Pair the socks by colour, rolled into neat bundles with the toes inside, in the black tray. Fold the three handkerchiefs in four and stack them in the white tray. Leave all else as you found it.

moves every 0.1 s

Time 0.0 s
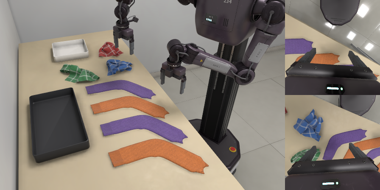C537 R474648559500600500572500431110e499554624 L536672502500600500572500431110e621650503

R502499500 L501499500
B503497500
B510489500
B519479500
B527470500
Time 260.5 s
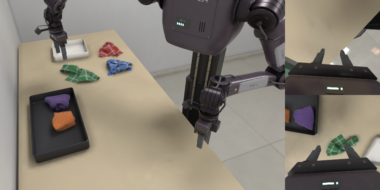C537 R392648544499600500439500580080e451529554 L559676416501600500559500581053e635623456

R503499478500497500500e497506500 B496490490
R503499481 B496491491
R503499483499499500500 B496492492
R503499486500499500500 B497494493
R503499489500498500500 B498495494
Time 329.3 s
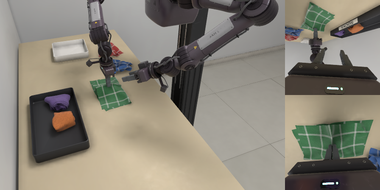C537 R453684526500600500460500592002e436581590 L482641479419545537453487412051e591554446

R498480501e496487500
R498479500
R497477500
R497476500
R497476500
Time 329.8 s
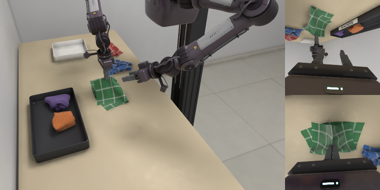C537 R452673526500600500460500592002e434574591 L482641479419545537453487412051e591554445

R496476500
R496477500e497481499
R495478500e497476498
R494478500500501500500e498475497
R493479500500502500500e499475496
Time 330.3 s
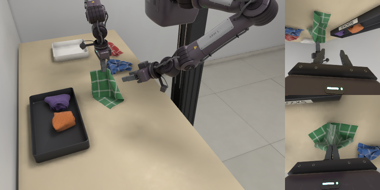C537 R449661525500600500460500592002e432564592 L482641479419545537453487413051e591554445

R493480499e500478499
R493480500500501500500e500479499
R492480500500502500500e501477499
R491480500500502500500e502478498
R491482500500502500500e503480497
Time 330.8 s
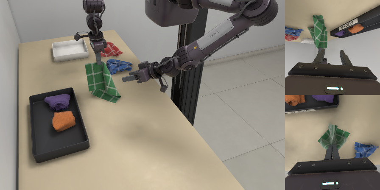C537 R444649524500600500463500593002e432551592 L482641479419545537453487413051e591554446

R494489500e502487498
Re501494499
hold
hold
hold
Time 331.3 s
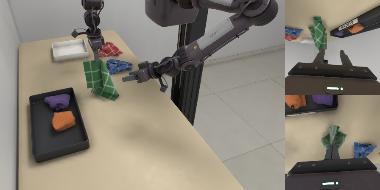C537 R442646524500600500464500593002e433547591 L482641479419545537453487412051e591554445

hold
hold
hold
hold
hold
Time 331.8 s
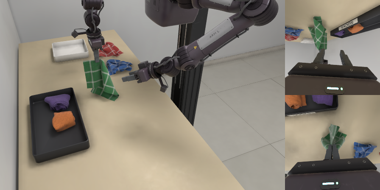C537 R442646524500600500464500593002e433547591 L482641479419545537453487412051e591554445

hold
hold
R499484502
R497468502e503479504
R497463502e506470503
R498464502e506474503
